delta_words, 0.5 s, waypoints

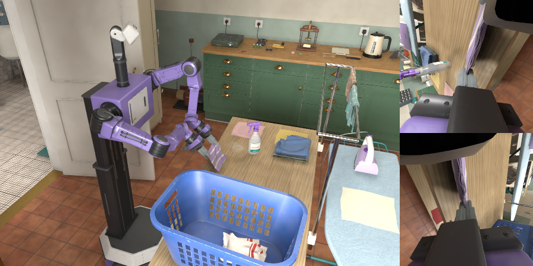R 36 1136 1579, 68 71 -21, 68 -71 -20, 4. L 86 1136 1706, 69 70 -20, -67 71 21, 4. Base. Camera 2032, 0 53 85, 100 1 0

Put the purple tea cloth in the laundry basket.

R right 60 up 64 near 41 tipaway 11 cw 2 tipleft 34 close 1 L right 57 up 62 near 40 tipaway 11 cw 1 tipleft 34 close 1 B500500500
